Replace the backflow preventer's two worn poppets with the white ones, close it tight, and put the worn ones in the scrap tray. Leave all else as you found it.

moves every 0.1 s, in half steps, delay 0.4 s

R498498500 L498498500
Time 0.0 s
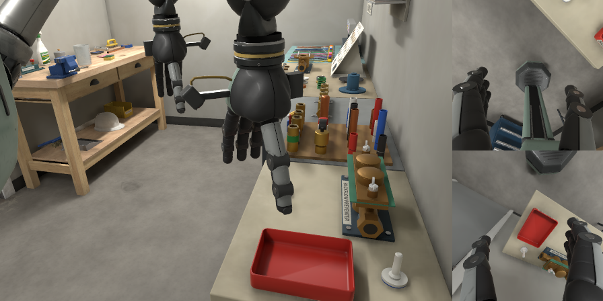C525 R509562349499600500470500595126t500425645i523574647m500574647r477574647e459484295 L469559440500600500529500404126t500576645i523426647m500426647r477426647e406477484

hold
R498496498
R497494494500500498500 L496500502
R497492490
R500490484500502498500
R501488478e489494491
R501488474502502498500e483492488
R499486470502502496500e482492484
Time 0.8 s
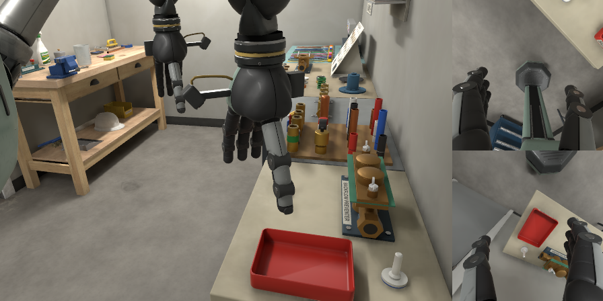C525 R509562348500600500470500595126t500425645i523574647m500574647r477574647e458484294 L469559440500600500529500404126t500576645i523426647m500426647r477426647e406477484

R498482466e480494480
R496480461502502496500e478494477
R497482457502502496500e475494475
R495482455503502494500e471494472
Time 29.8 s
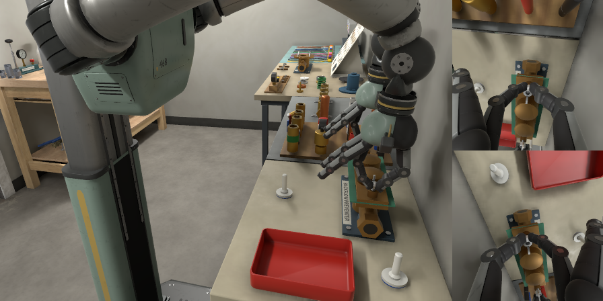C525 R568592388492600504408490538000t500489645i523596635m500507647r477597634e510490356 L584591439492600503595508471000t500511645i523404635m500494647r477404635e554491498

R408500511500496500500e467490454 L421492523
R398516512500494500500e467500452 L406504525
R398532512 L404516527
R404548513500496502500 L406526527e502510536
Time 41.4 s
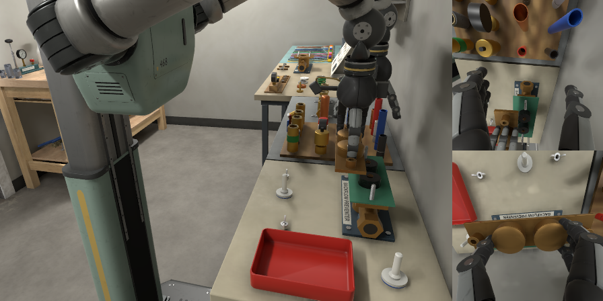C525 R563584419500600501529499596115t500436646i523560647m500569645r477557648e514487368 L591581461499600500596501470126t500576645i523425646m500426647r477425646e551485520

R485576504e513556506
R492558501e509542507
R494538499e507532509
R498522500t500515502i500493501m500488503r500495501e504518502
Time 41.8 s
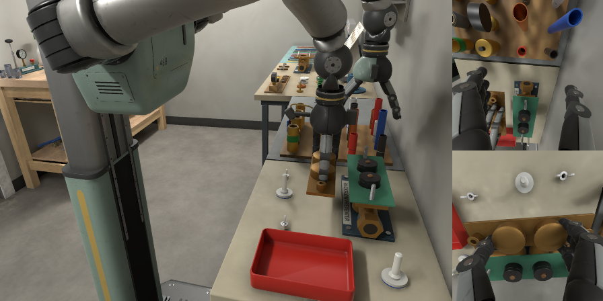C525 R553601423499600501529499596115t500436645i523560647m500569645r477557648e517497366 L592581461499600500596501470126t500576645i523425646m500426647r477425646e551485519

R498506504t500501500i500500501m500500501r500500501e502504502
R498496504t500499500i500501500m500501500r500501500
R498494504
R498494504t500500501i500501500m500501500r500501500
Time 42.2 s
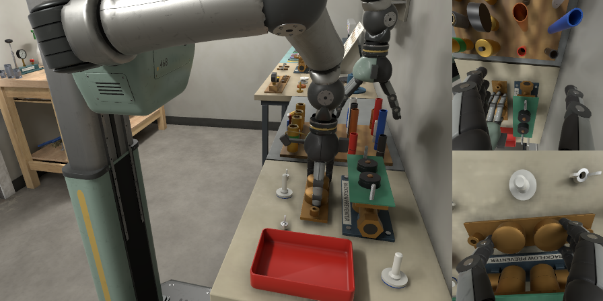C525 R551616424499600501529499596115t500436645i523560647m500569645r477557648e519507367 L592581461499600500596501470126t500576645i523425646m500426647r477425646e551485520

hold
R498496500t500497501i500505500m500505500r500506500
Rt500493500i500508500r500511500
Rt500492499i500508499m500503501r500511499
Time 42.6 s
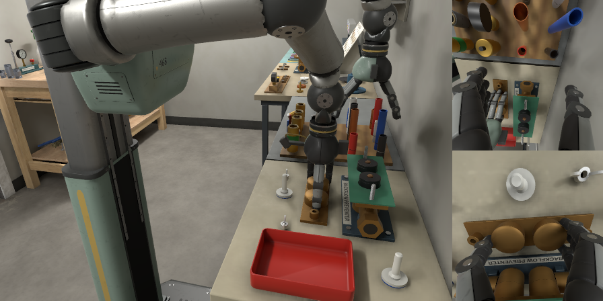C525 R551616425499600501529499596120t500433645i523562647m500570645r477558648e520507368 L591581461499600500596501470126t500576645i523425646m500426647r477425646e551485519

Rt500496499m500500501
Rt500499500m500498502r500503499
R496500498t500501500i500502500m500496501
Ri500501500
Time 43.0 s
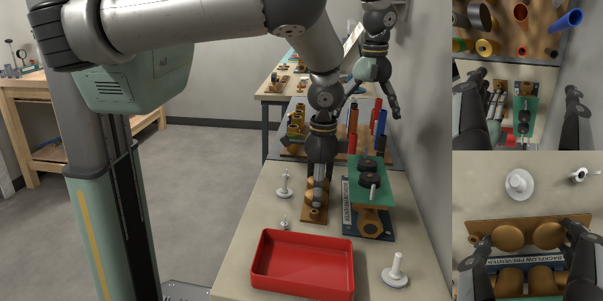C525 R551616425499600501529499596126t500430645i523566647m500575645r477564648e520507368 L591581461499600500596501470126t500576645i523425646m500426647r477425646e551485519

hold
R498498498
hold
R498494498
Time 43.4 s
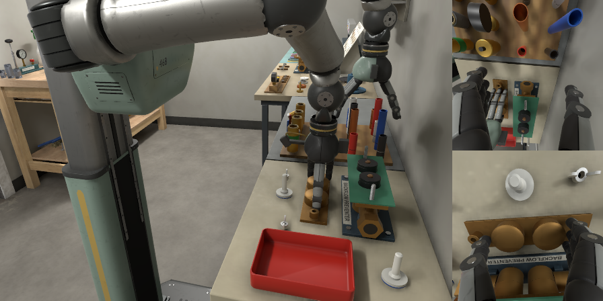C525 R551616425499600501529499596126t500426645i523571646m500574646r477571647e520507368 L591581461499600500596501470126t500576645i523425646m500426647r477425646e551485519

R498476500
R496458500500498500500
R498452498500488498500
R498456496500474500500t500502500i500498500m500498500r500499500
R501458494500468500500t500505500i500495500m500495500r500496500
R503458490500466500500t500509500i500492500m500492500r500492500
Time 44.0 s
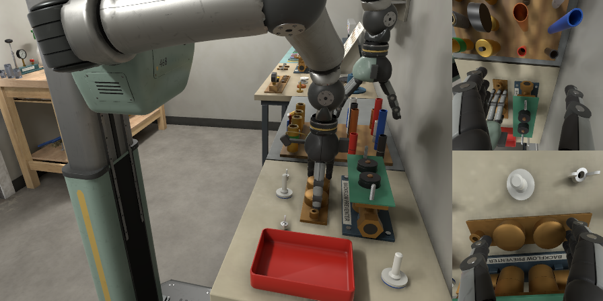C525 R551614425499600501529499596126t500427645i523572647m500572647r477571647e519506368 L591581461499600500596501470126t500576645i523425646m500426647r477425646e551485519

R504460486500466500500t500511500i500490500m500490500r500490500e489464495
R504462482500466500500t500510500i500489500m500489500r500490500e489466495
R507466479500466500500t500508500i500489500m500489500r500490500e489470493
R509470475500466500500t500506500i500488500m500489500r500490500
